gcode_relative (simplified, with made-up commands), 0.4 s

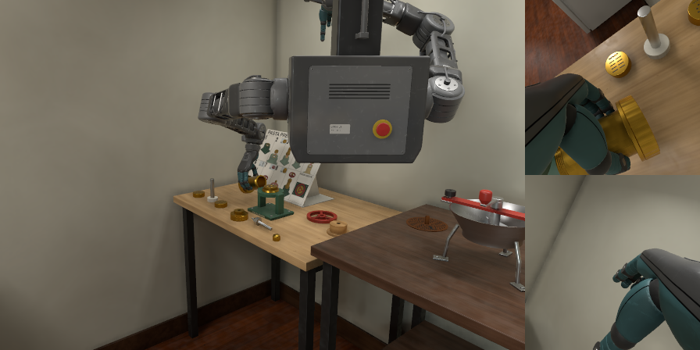R 517 14 694, 52 1 -85, 84 -19 51, 96, tips 15 -12 123, 21 106 124, 4 106 125, -13 107 122. L 598 292 84, 20 -30 -93, 71 -61 35, 50, tips 14 -16 124, 21 -81 125, 4 -80 126, -13 -80 122. Base. Camera -1128 220 564, 97 1 -25, 1 -100 0

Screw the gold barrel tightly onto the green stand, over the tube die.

T2 G91 G1 X-0.9 Y-0.1 Z2.0 A-4.3 B14.5 C38.8 S35.4
